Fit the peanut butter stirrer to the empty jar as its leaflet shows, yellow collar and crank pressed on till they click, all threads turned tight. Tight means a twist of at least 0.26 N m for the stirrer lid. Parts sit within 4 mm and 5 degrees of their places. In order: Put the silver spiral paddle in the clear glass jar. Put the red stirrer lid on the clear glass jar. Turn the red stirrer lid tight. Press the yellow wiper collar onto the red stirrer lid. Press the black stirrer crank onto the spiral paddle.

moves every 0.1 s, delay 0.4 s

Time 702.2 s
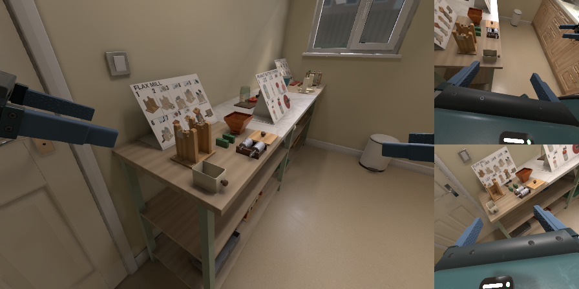C529 R573533316449533579586512550110e631536206 L460523307564552556567497426110e372547272 E508529

hold
R500498500 L500498500
R500493500e500493500 L500493500e500493500
R500486500e500485500 L500486500e499486499
R500480500e500479500 L500480500e500480500
R500476500e500478501 L500476500e501477503
R500474500e501481503 L500474500e502476506
R500477500e501482502 L500476500e502478504
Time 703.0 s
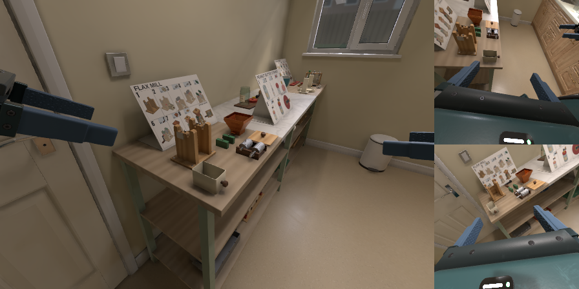C529 R573532316449533579586512550110e631536206 L460522307564552556567497426110e372547272 E508529

R500478500e500479500 L501478500e500478501
R500481500e500478499 L500481500e499480498
R500479500e500478499 L500479500e500479499
R500477500e500477500 L500478500e500477500
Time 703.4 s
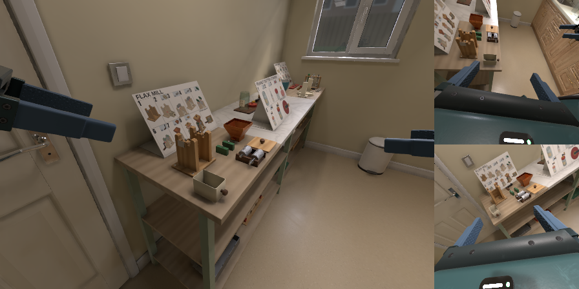C529 R573531316449533579586512550110e631537207 L460521307564552556567497426110e372546274 E508529

R500478500e500478500 L500478500e500478500
R500479500e500479500 L500478500e500478500
R500479500e500479500 L500478500e500478500
R500480500e500478499 L501480500e499479499
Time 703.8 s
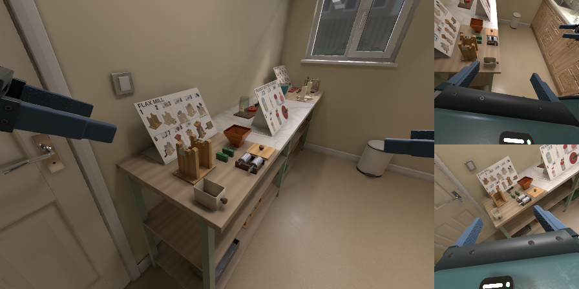C529 R573531316449533579586512550110e631537207 L460521307564552556567497426110e372546274 E508529

R500484500e499477497 L500485500e497482494
R500491500e499483497 L500491500e497488493
Le499495497
hold
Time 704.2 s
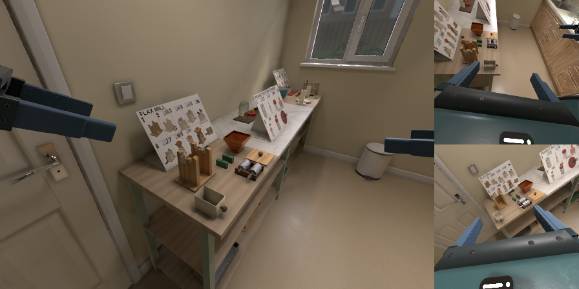C529 R573531316449533579586512550110e631537207 L460521307564552556567497426110e372546274 E508529

hold
hold
hold
B501500500
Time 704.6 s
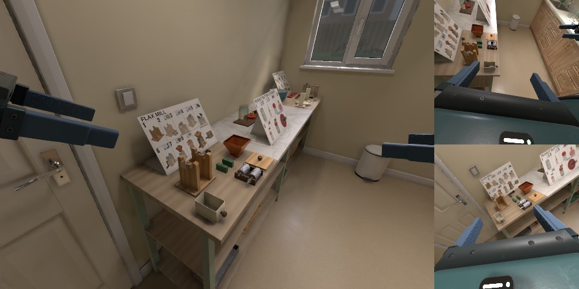C529 R573533316449533579586512550110e631536206 L461523307564552556567497426110e371547272 E508529

B504498500
B508495500
B513493500
B518491500
B523488500
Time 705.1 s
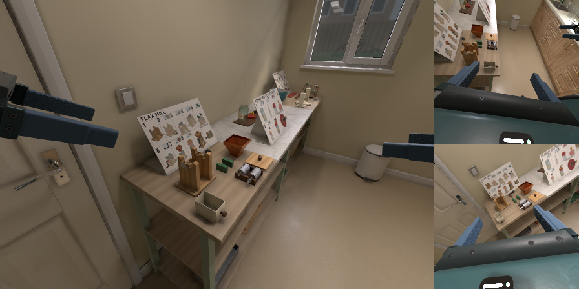C529 R573533316449533579586511550110e631536206 L461523307564552556567497426110e372547272 E508529

B528485500
B532483500
B536482500
B539480500
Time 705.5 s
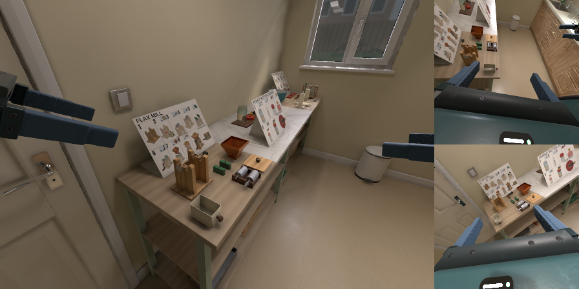C529 R573533316449533579586511550110e630536205 L461523307564552556567497426110e371547271 E508529

B543477500
B547475500
B550474500
B553473500
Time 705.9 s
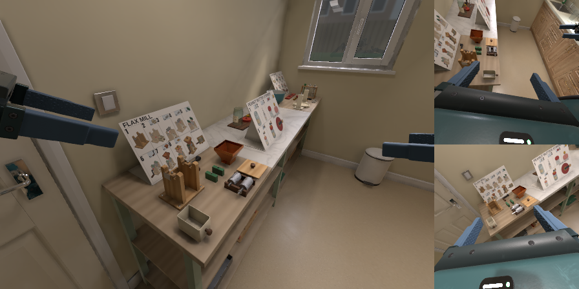C529 R573533316449533579586511550110e630536204 L461523307564552556567497426110e370547270 E508529

B556471500
B559469500
B561468500
B562468500
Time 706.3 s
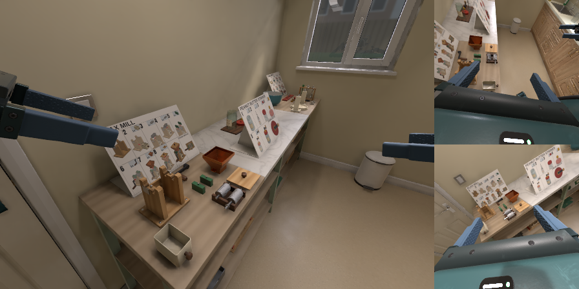C529 R573533316449533579586512550110e631536206 L461523307564552556567497426110e372547272 E508529

B563467500
R499500500 B565466500
B566465500
B566465500
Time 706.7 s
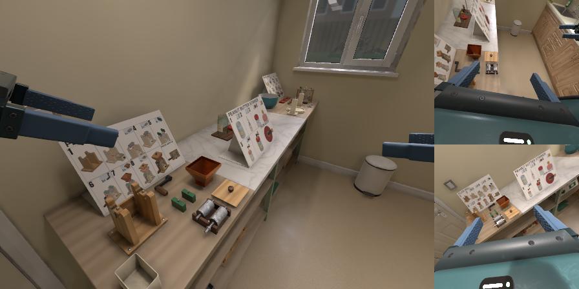C529 R573533316449533579586512550110e631536206 L461523307564552556567497426110e371547272 E508529

B566466500
B566466500
B565466500
B564466500
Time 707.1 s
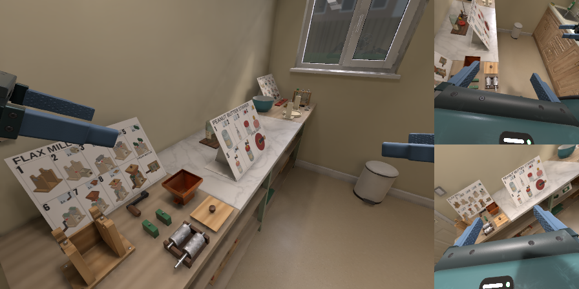C529 R573533316449533579586512550110e629536203 L461523307564552556567497426110e369547269 E508529

B563467499
B562468499
B560469500
B558470501
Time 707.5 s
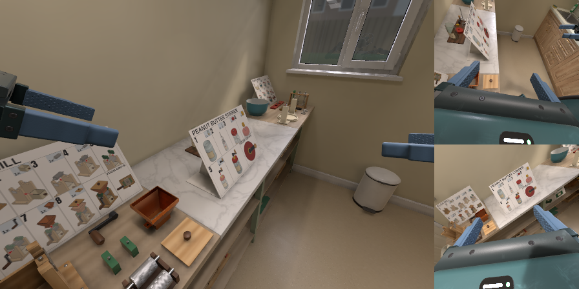C529 R573533316449533579586512550110e629536203 L461523307564552556567497426110e369547269 E508529

B555471500
B552473500
B548475500
B545476500
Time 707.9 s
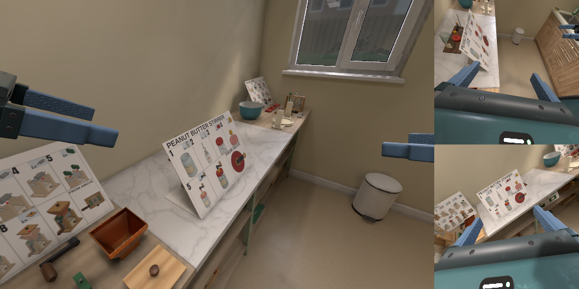C529 R573533316449533579586512550110e631536206 L460523307564552556567497426110e371547272 E508529

B542478500
B538480500
B534482500
B530485500
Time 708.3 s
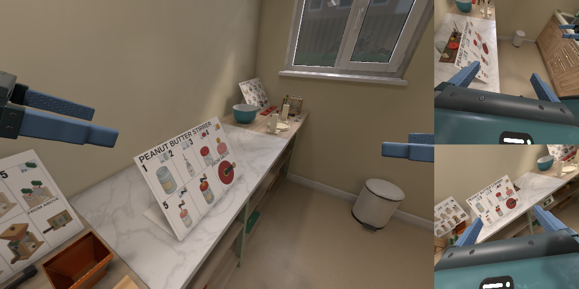C529 R573533316449533579586512550110e631536206 L461523307564552556567497426110e372547272 E508529

B525487500
B521489500
B516491500
B512494500
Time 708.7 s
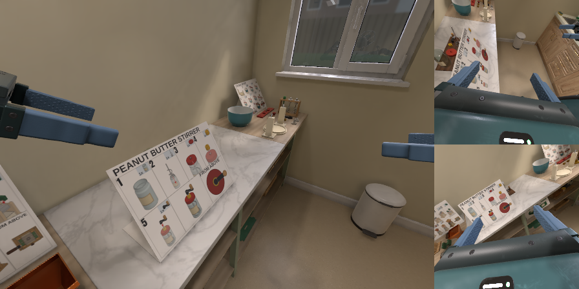C529 R573533316449533579586512550110e631536206 L460523307564552556567497426110e371547272 E508529

B507497500
hold
hold
hold
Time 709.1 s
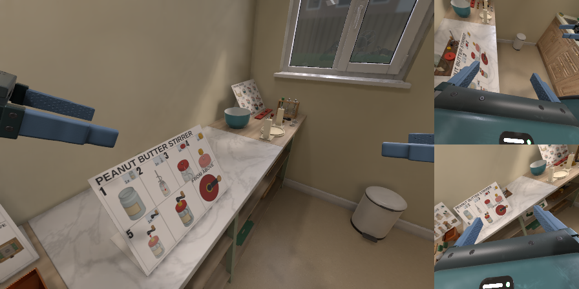C529 R573533316449533579586512550110e631536206 L460523307564552556567497426110e371547272 E508529

hold
hold
hold
B500499502
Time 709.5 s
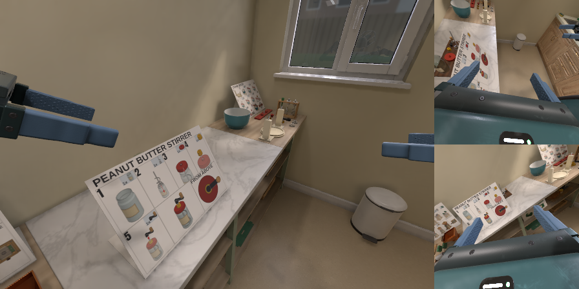C529 R573533316449533579586512550110e631536206 L461523307564552556567497426110e372547272 E508529

B500497504
B501495507
B502493510
B502491513
